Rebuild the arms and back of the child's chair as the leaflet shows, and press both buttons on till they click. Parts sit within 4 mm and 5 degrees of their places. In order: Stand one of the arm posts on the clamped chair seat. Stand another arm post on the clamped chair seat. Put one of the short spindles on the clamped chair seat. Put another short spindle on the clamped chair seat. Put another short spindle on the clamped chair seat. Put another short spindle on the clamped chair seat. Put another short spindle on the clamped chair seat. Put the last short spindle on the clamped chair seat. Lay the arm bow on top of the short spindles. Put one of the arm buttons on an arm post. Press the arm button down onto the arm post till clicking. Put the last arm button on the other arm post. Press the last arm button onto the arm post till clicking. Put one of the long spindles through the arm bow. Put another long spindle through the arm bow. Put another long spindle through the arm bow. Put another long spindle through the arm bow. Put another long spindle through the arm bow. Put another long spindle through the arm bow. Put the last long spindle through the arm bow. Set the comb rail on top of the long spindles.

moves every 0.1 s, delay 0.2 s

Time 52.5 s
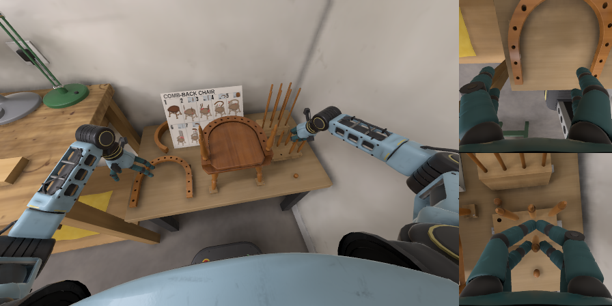C554 R583637373496590543600500508000t519495631i519508631m481513631r481487631e611568280 L403637322500600500599500514112t519566631i519434631m481434631r481566631e392592247 E492554

R500485499
hold
hold
hold
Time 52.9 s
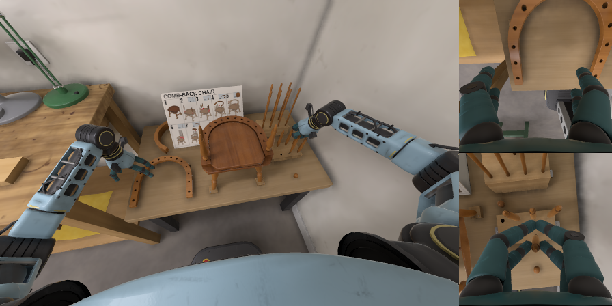C554 R583632373497590544600500508000t519495631i519507631m481513631r481487631e612566279 L403637322500600500599500514112t519566631i519434631m481434631r481566631e392592247 E492554

hold
R500488499
R499476499i500496498
R497458499t500502499
R494446498
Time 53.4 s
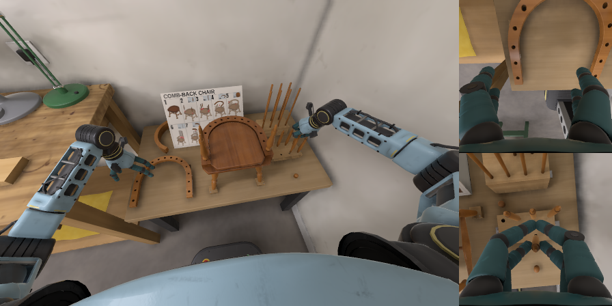C554 R583629373496590543600500508000t519495631i519507631m481513631r481487631e613565279 L403637322500600500599500514112t519566631i519434631m481434631r481566631e392592247 E492554

R488437497
R481433496500499500500e499484507
R472435495499498500500e495484512
R464438494
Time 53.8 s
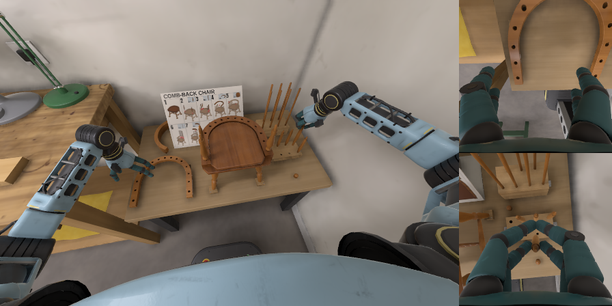C554 R579611372496590544600500508000t519494631i519507631m481513631r481488631e614561279 L403637322500600500599500514112t519566631i519434631m481434631r481566631e392592247 E492554

R454445492499497500500
R446451490500496500500
R440460489500496500500
R435468489500496500500t500502499
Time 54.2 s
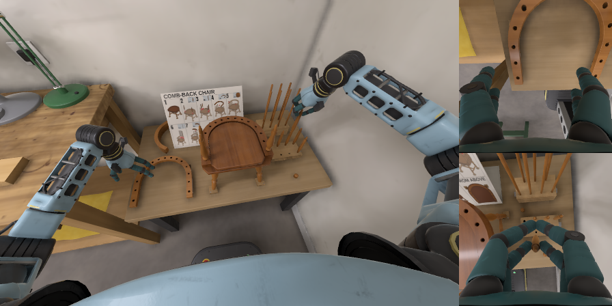C554 R566592370495590543599500511000t519494631i519507631m481513631r481488631e611557284 L403637322500600500599500514112t519566631i519434631m481434631r481566631e392592247 E492554

R432475488500496500500i500497498
R430481488500495500500e464496532
R429485487500495500500e461495531
R429486487500495500500e459495529
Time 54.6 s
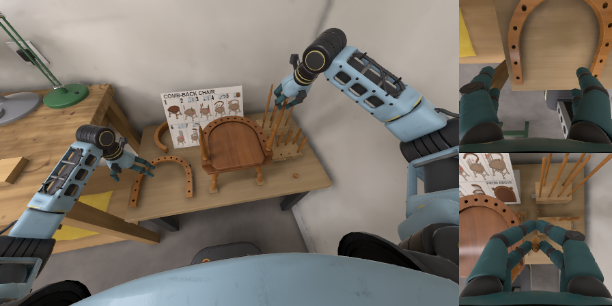C554 R544583367493590543599500516000t519494630i519508630m481513631r481488631e602557294 L403637322500600500599500514112t519566631i519434631m481434631r481566631e392592247 E492554

R429487487500495500500e454496528
R429487487500495500500e453494525
R429488487500495500500e449491523
R429487487500495501500
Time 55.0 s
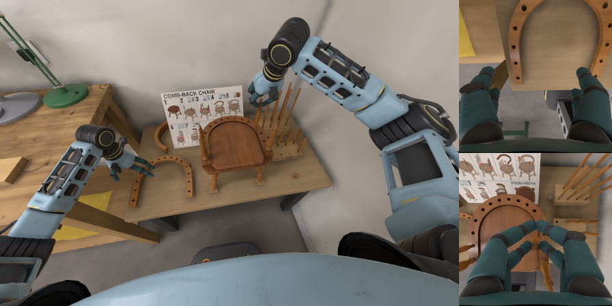C554 R521579363492590542598499521000t519495630i519508630m481513631r481488631e588555303 L403637322500600500599500514112t519566631i519434631m481434631r481566631e392592247 E492554

R429488487500495501500
R429487487501495501500
R430489487501495500500
R431493487501496500500
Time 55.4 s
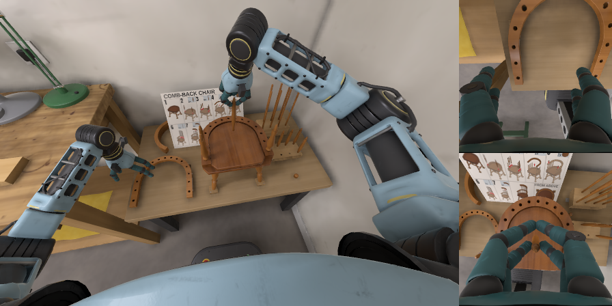C554 R497575359489590541597500526000t519495630i519508630m481513631r481488631e570552309 L403637322500600500599500514112t519566631i519434631m481434631r481566631e393592246 E492554

R439507488501496501500e450494501
R450522490501497501500e461503498
R469530493
R485528496
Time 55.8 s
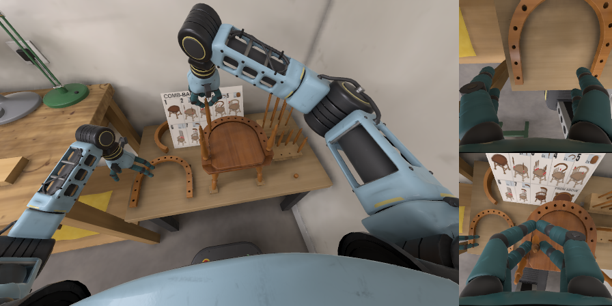C554 R476576356488590541595499530000t519495630i519508630m481513631r481488631e553549310 L404637322500600500599500514112t519566631i519434631m481434631r481566631e393592247 E492554

R496520498
hold
hold
hold
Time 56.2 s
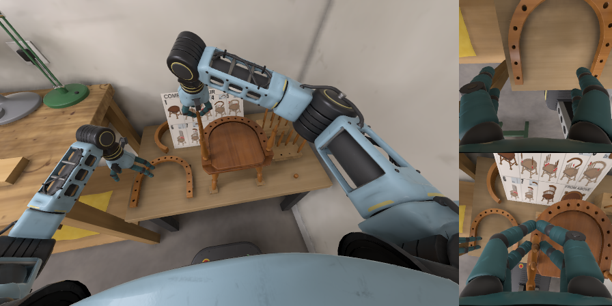C554 R472584355487590541595499531000t519495630i519508630m481513631r481488631e550553309 L403637322500600500599500514112t519566631i519434631m481434631r481566631e393592246 E492554

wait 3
R502500499
R503500499
hold
hold
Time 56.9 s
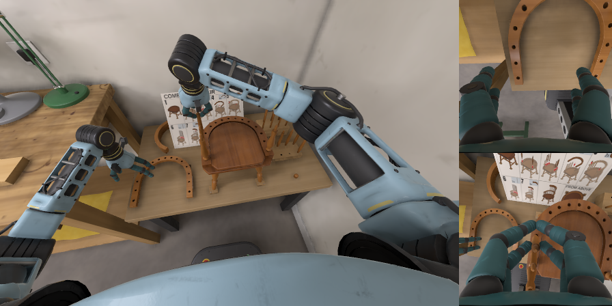C554 R472584355487590541595500531000t519495630i519508630m481513631r481488631e550553310 L403637322500600500599500514112t519566631i519434631m481434631r481566631e393592246 E492554

hold
hold
R501503499
R501508499
R502512499
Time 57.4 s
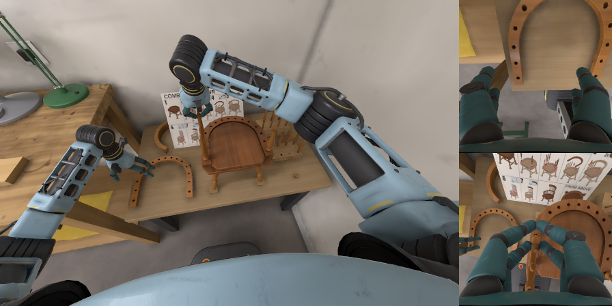C554 R472585355487590541595500531000t519495630i519508630m481513631r481488631e551554310 L403637322500600500599500514112t519566631i519434631m481434631r481566631e393592246 E492554

R502514499
R502515499
R501515499
R501510499
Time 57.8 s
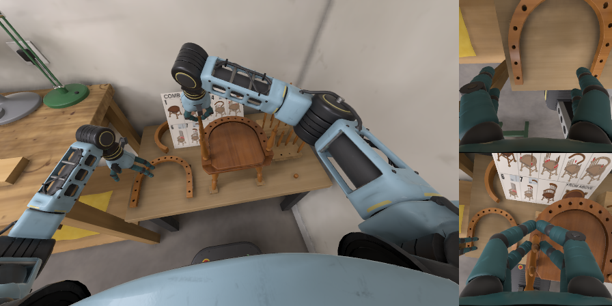C554 R473589355487590541595499531000t519495630i519508630m481513631r481488631e551556309 L403637322500600500599500514112t519566631i519434631m481434631r481566631e393592246 E492554

hold
hold
R502500499
hold
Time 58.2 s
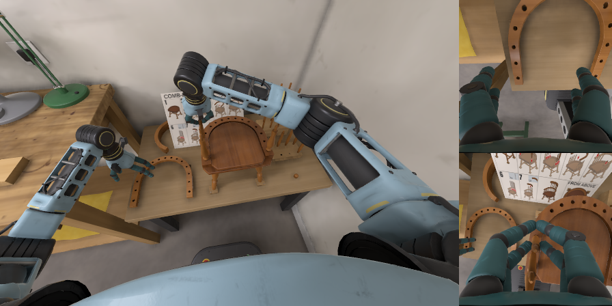C554 R473592355487590541595499531000t519495630i519508630m481513631r481488631e551557309 L403637322500600500599500514112t519566631i519434631m481434631r481566631e393592246 E492554

hold
Rt500500499i500498499m500494498r500505498
Rt500494500i500504500m500499499r500500499
Rt500487501i500511501m500505500r500494500
Rt500486501i500513501m500507500r500493500
Rm500507500r500493500
Ri500505500m500504500r500496500
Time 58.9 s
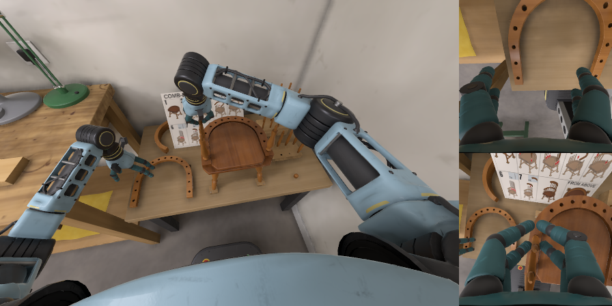C554 R473592355487590541595499531011t519486631i519513631m481515631r481485631e552557309 L403637322500600500599500514112t519566631i519434631m481434631r481566631e393592246 E492554

Rt500499500
hold
hold
R501499499
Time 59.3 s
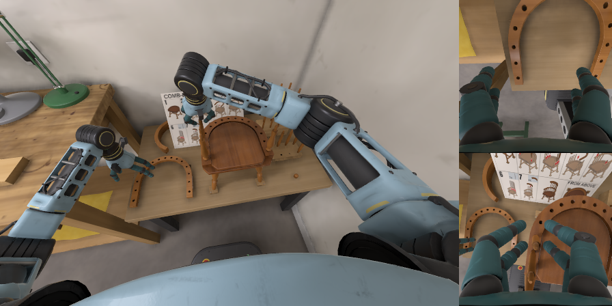C554 R473592355487590541595499531025t519479631i519520631m481520631r481480631e552557309 L403637322500600500599500514112t519566631i519434631m481434631r481566631e393592246 E492554

R501494499
R501484499
R506473500
R515464501
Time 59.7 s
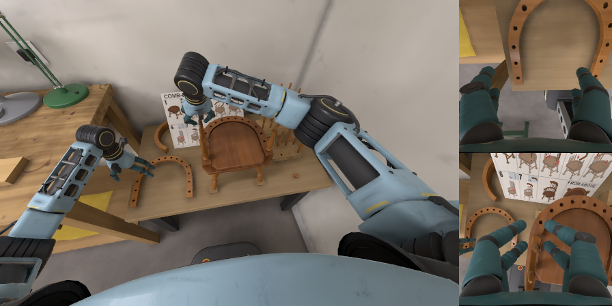C554 R473591355487590541595499531025t519480631i519520631m481520631r481480631e551557309 L403637322500600500599500514112t519566631i519434631m481434631r481566631e393592246 E492554

R530471504e521486503
R546490507500501500500
R559509509500502500500
R565521510
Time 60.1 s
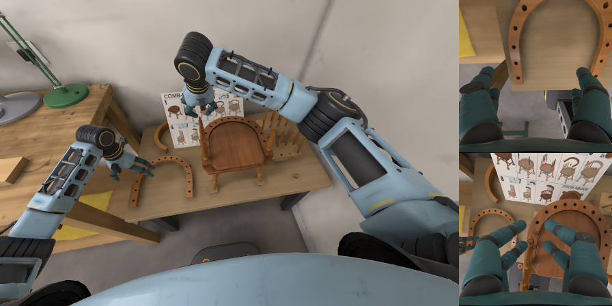C554 R478582356487590542595500531025t519480631i519520631m481520631r481480631e558553310 L404637322500600500599500514112t519566631i519434631m481434631r481566631e393592247 E492554

R567525510499503500500
R567526509
R568526509500503500500e553512482
R568526509e551510479
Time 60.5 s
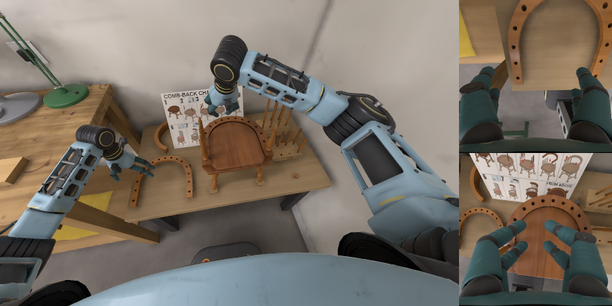C554 R498588360487590542596500529025t519480631i519520631m481520631r481480631e576559307 L403637322500600500599500514112t519566631i519434631m481434631r481566631e393592246 E492554

R568526509500503499500e549507476
R567526510e545506474
R567525510499502500500e541504473
R567525510499502500500e538502472
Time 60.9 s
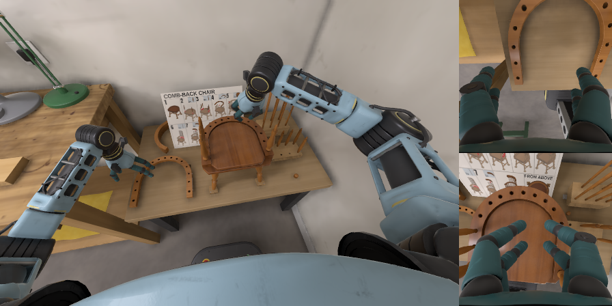C554 R520596363488590542596500526025t519480631i519520631m481520631r481480631e593561299 L403637322500600500599500514112t519566631i519434631m481434631r481566631e392592246 E492554

R567525509500503500500
R567525509
R566525509500503500500
R567525510
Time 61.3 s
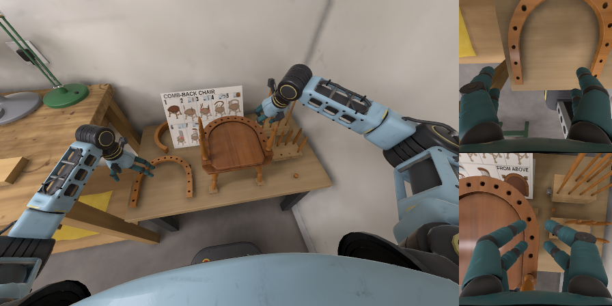C554 R542604366489590542597500524025t519480631i519520631m481520631r481480631e605562290 L403637322500600500599500514112t519566631i519434631m481434631r481566631e392592246 E492554

R567525510500502499500
R567525510500502499500
R566525509501503500500
R566525509501503500500
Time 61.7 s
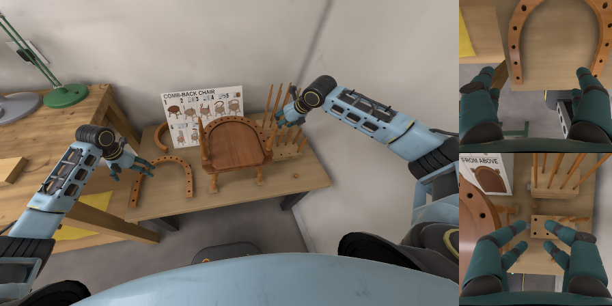C554 R564613370490590542598500522025t519480631i519520631m481520631r481480631e612562282 L403637322500600500599500514112t519566631i519434631m481434631r481566631e392592247 E492554

R564527509
R558530508500502500500
R545530506e499504500
R528529503
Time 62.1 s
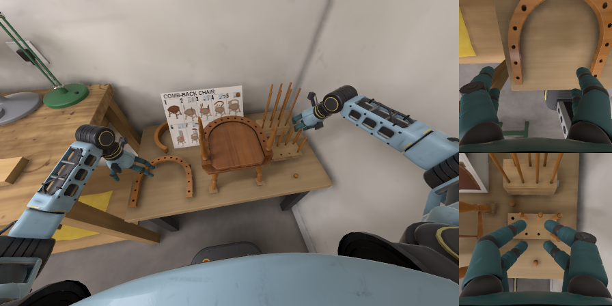C554 R585622374491590543598501519025t519480631i519520631m481520631r481480631e614563278 L403637322500600500599500514112t519566631i519434631m481434631r481566631e392592247 E492554

R513522501501501499500
hold
R501505499
hold
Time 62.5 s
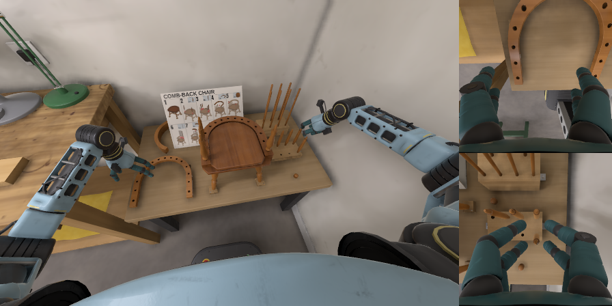C554 R594631375491590542598501518025t519480631i519520631m481520631r481480631e614564278 L403637322500600500599500514112t519566631i519434631m481434631r481566631e392592246 E492554

hold
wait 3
R498499499
hold
R498499499
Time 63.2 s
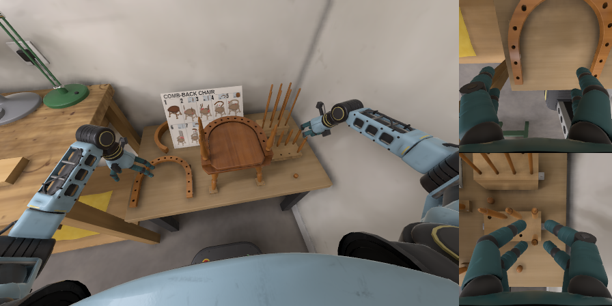C554 R595632375492590543598500518025t519480631i519520631m481520631r481480631e614565278 L403637322500600500599500514112t519566631i519434631m481434631r481566631e392592247 E492554

hold
hold
hold
R500508499
R500517500
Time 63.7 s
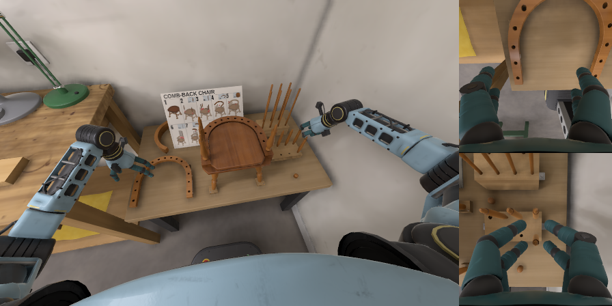C554 R594632375492590543598500518025t519480631i519520631m481520631r481480631e614565278 L403637322500600500599500514112t519566631i519434631m481434631r481566631e392592247 E492554

R500523500
R500523500500501500500
R500516499
hold
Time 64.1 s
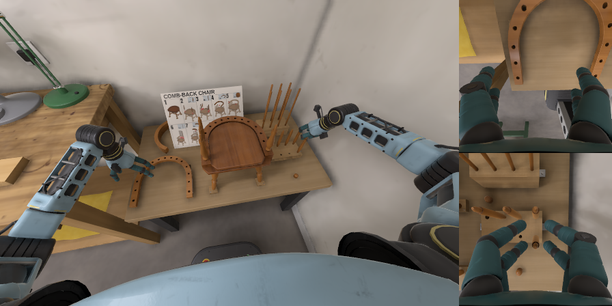C554 R594638375492590543598500518025t519480631i519520631m481520631r481480631e612567279 L403637322500600500599500514112t519566631i519434631m481434631r481566631e392592247 E492554

hold
R500501498t500505500i500495500m500494500r500506500
hold
Rt500505500m500494500
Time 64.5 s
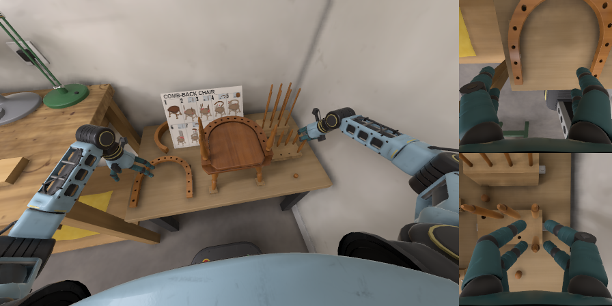C554 R594640375492590543599500517023t519480631i519520631m481519631r481480631e612568279 L403637322500600500599500514112t519566631i519434631m481434631r481566631e392592247 E492554

R500499499t500505500i500495500m500494500r500506500
Rt500505500i500495500m500494500r500506500
Rt500505500i500495500m500494500r500506500
Rt500505500i500495500m500499499r500500499
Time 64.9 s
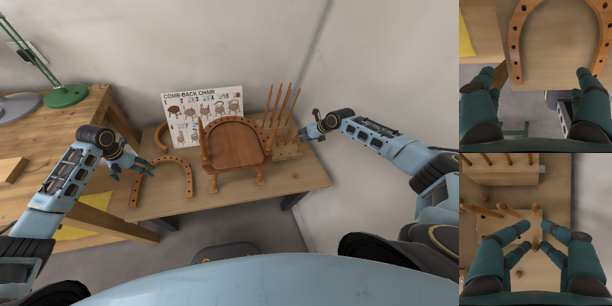C554 R594641375492590543599500517010t519487631i519514631m481513632r481486632e612568279 L403637322500600500599500514112t519566631i519434631m481434631r481566631e392592247 E492554

Rt500505500i500495500r500500499
Rt500505500i500495500
Rt500504500i500495500
Rt500501499i500498499m500496498r500504498
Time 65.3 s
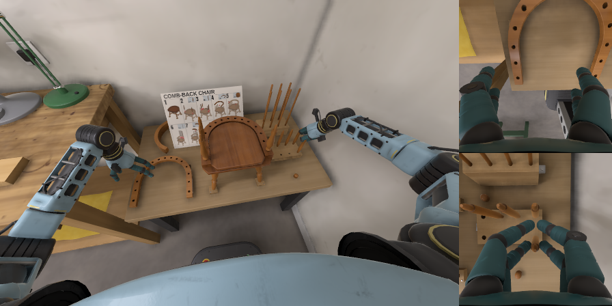C554 R594641375492590543599500517000t519492631i519509631m481513632r481486632e612568279 L403637322500600500599500514112t519566631i519434631m481434631r481566631e392592247 E492554

R500495499t500502499i500496498m500493498r500507498
R500491499t500502498r500507498
R500486499
R499482499
R499480499
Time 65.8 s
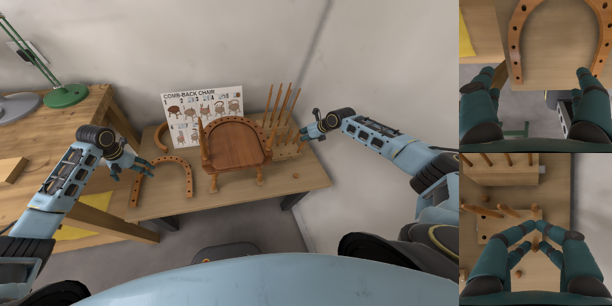C554 R594639375492590543599500517000t519494631i519507631m481512631r481487631e612567279 L403637322500600500599500514112t519566631i519434631m481434631r481566631e392592247 E492554

R500480499
R500486499
R500492499
hold
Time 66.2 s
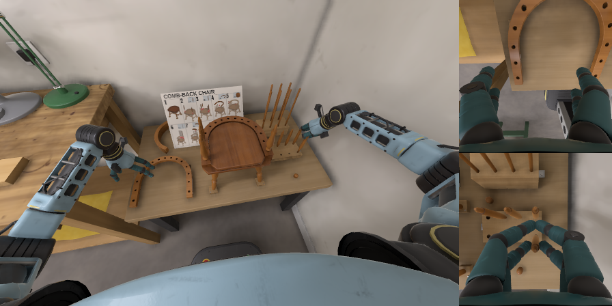C554 R594633375492590543599500517000t519494630i519507631m481512631r481487631e613565278 L403637322500600500599500514112t519566631i519434631m481434631r481566631e392592247 E492554

hold
hold
R499488499
R499476499
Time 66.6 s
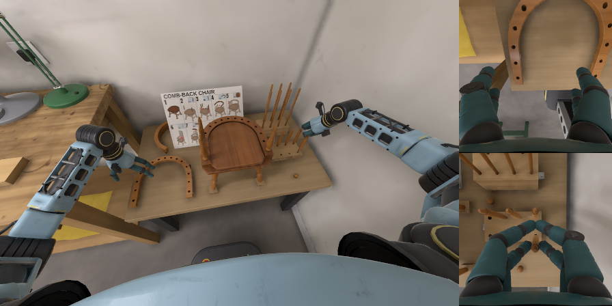C554 R594632375492590543599500517000t519494630i519507631m481512631r481487631e614565278 L403637322500600500599500514112t519566631i519434631m481434631r481566631e392592247 E492554

R497459499
R494447499
R488439498500499500500
R482434498e501484504
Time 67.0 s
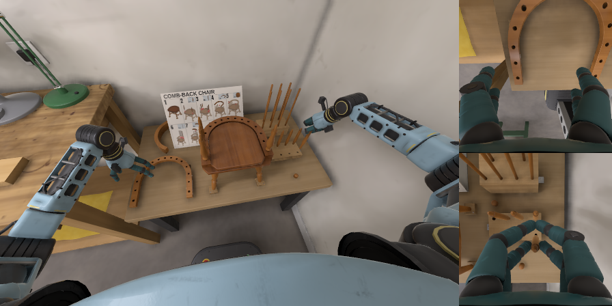C554 R593622375492590543599500517000t519494630i519507631m481512631r481487631e615562277 L403637322500600500599500514112t519566631i519434631m481434631r481566631e392592247 E492554

R472435497e498484508
R463438497499498500500
R454445496
R446452495499498500500
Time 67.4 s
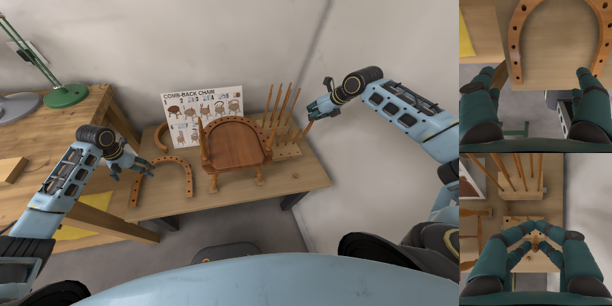C554 R586601375492590543598500518000t519494630i519507631m481512631r481487631e615557278 L403637322500600500599500514112t519566631i519434631m481434631r481566631e392592247 E492554

R440461495500498500500
R436468494500497500500
R432476494
R430481494500497500500e471497530
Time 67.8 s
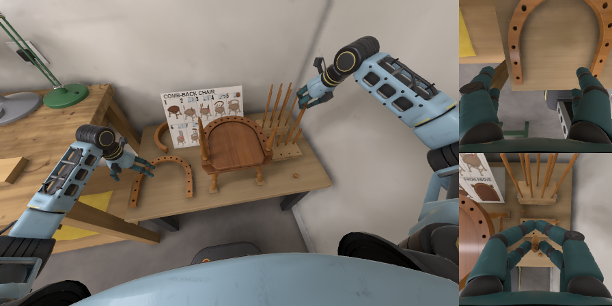C554 R567587373491590542598500520000t519494630i519507631m481512631r481487631e610555286 L403637322500600500599500514112t519566631i519434631m481434631r481566631e392592247 E492554

R429485494500497500500
R429487494500497500500
R429488493500497500500
R429488493
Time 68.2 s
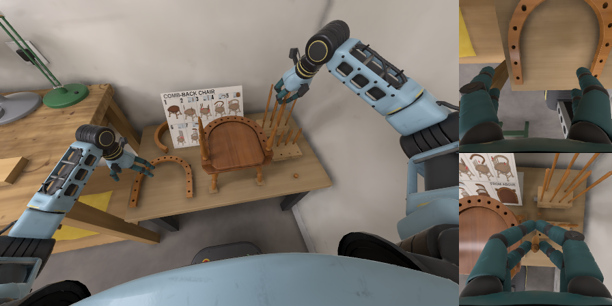C554 R544581372490590542597500523000t519494630i519507631m481512631r481487631e600554295 L403637322500600500599500514112t519566631i519434631m481434631r481566631e392592247 E492554

R429489493500498500500e454493526
R429489493500497501500
R429489494
R429488493501497501500
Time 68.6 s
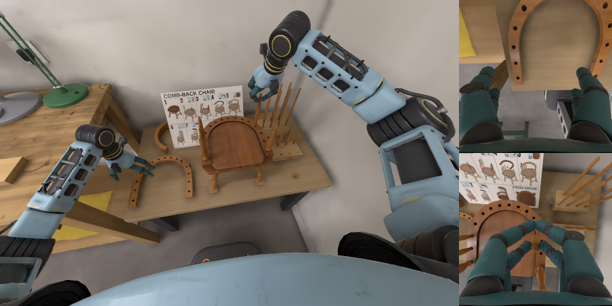C554 R521578370489590541597500526000t519494630i519507631m481512631r481487631e586553304 L403637322500600500599500514112t519566631i519434631m481434631r481566631e392592246 E492554

R429488493501497500500
R429489493501497500500
R429490493501497500500e439485506 Le501501501
R431494494501497501500
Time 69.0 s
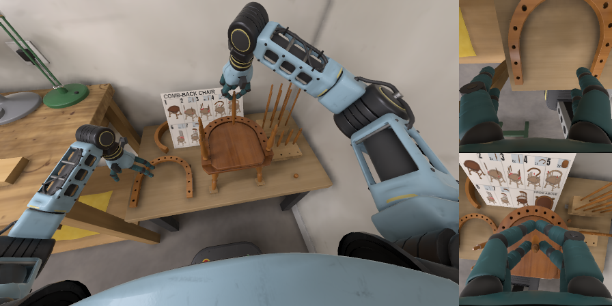C554 R498575368488590541596500529000t519494630i519507631m481512631r481487631e567550310 L403637322500600500599500514112t519566631i519434631m481434631r481566631e393592246 E492554

R440508495
R452523495501498501500
R470530497
R486529498
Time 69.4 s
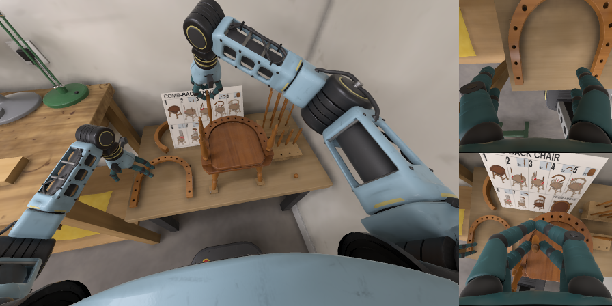C554 R477576367487591541595499531000t519494630i519507631m481512631r481487631e549547310 L404637322500600500599500514112t519566631i519434631m481434631r481566631e393592246 E492554

R497520499
hold
hold
R501500499
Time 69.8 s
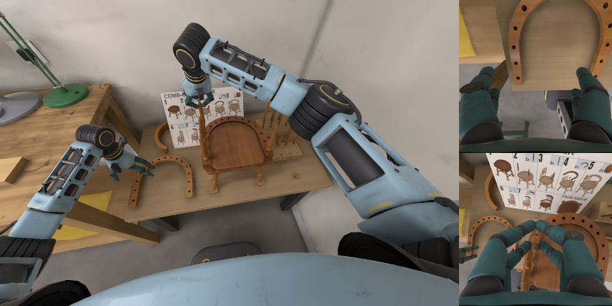C554 R473584366486590541595500532000t519494630i519507631m481512631r481487631e547551309 L404637322500600500599500514112t519566631i519434631m481434631r481566631e393592246 E492554

hold
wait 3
R503499499
hold
hold
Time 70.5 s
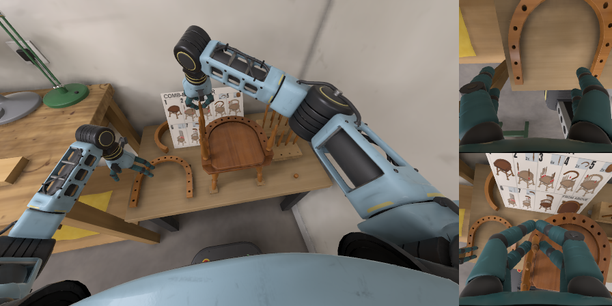C554 R473584366486590541595500532000t519494630i519507631m481512631r481487631e547551309 L403637322500600500599500514112t519566631i519434631m481434631r481566631e393592246 E492554

R502500499
hold
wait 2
R502503499
R502508498
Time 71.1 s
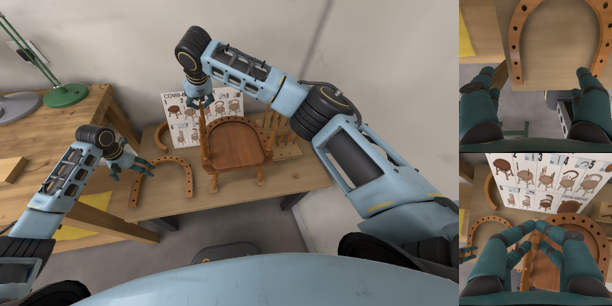C554 R473584366486590541595500532000t519494630i519507631m481512631r481487631e547551309 L403637322500600500599500514112t519566631i519434631m481434631r481566631e393592246 E492554

R501512498
R501515498
R502516499
R502515499
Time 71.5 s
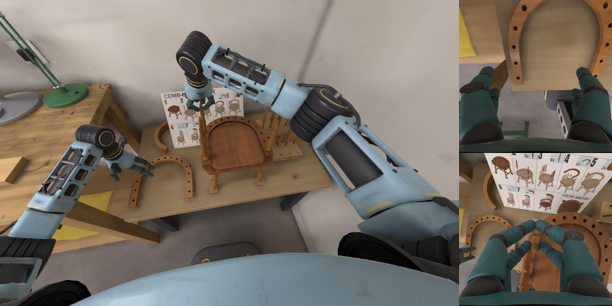C554 R473587366486590541595500532000t519494630i519507631m481512631r481487631e548553309 L403637322500600500599500514112t519566631i519434631m481434631r481566631e393592246 E492554

R502510499
hold
hold
hold
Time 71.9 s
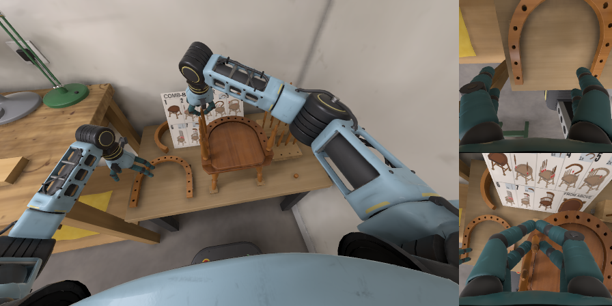C554 R473591366486590541595500532000t519494630i519507631m481512631r481487631e548555309 L403637322500600500599500514112t519566631i519434631m481434631r481566631e393592246 E492554

hold
Rt500501500i500498499m500495498r500505498
Rt500495500i500504500m500500499r500500499
Rt500489500i500511500m500506499r500495499
Rt500487501i500513501m500507500r500494500
Rm500507500r500494500
Rt500495500m500504500
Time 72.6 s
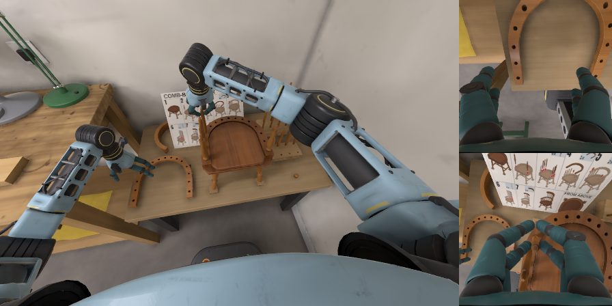C554 R473592366486590541595500532009t519487631i519512631m481515631r481485631e548555309 L403637322500600500599500514112t519566631i519434631m481434631r481566631e393592246 E492554

Ri500502500r500498500
hold
hold
hold
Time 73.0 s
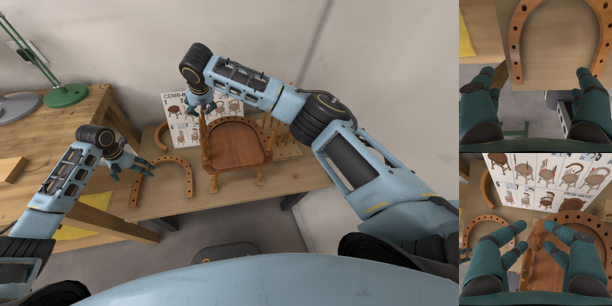C554 R473592366486590541595500532024t519480631i519520631m481520631r481480631e548555309 L403637322500600500599500514112t519566631i519434631m481434631r481566631e393592246 E492554

R501494499
R501484499e497488501
R506474500
R515466502500501500500
R529474505500502500500
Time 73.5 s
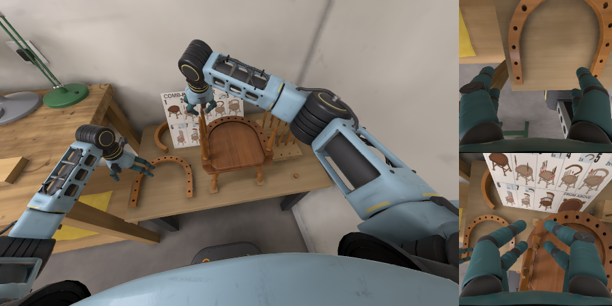C554 R474588366486590541595500532024t519480631i519520631m481520631r481480631e548553309 L403637322500600500599500514112t519566631i519434631m481434631r481566631e393592246 E492554

R545493508500504500500
R556514510500504500500
R563526512500505500500
R564530512499505500500e550516494
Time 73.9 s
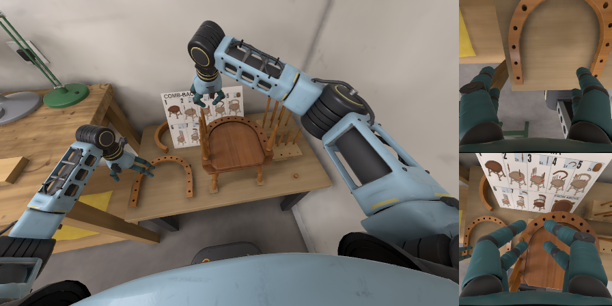C554 R486584369487590542596500529024t519480631i519520631m481520631r481480631e558552310 L404637322500600500599500514112t519566631i519434631m481434631r481566631e393592246 E492554

R564531512499505500500
R563531511499505500500
R564531511500505500500
R564531511500505499500
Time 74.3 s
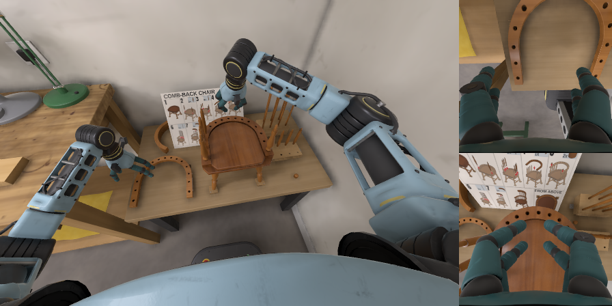C554 R506594373489590542597500524024t519480631i519520631m481520631r481480631e574558308 L403637322500600500599500514112t519566631i519434631m481434631r481566631e393592246 E492554

R564531512500505499500
R564531512500505500500e534509483
R564531512500505500500e532507482
R564531511500505500500e528507483
